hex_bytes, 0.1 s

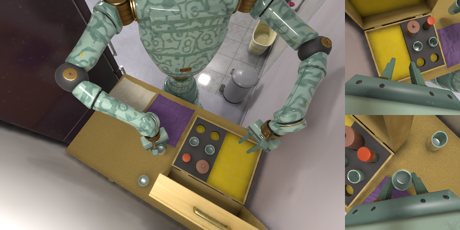R -80 776 144, 14 95 -28, -89 0 -45, 48. L 290 680 135, -34 91 -22, -54 1 84, 38. Base. Camera 880, -2 93 38, 100 2 0

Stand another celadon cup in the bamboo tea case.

8327157B68168037CDA46800800800800800800A75800800800
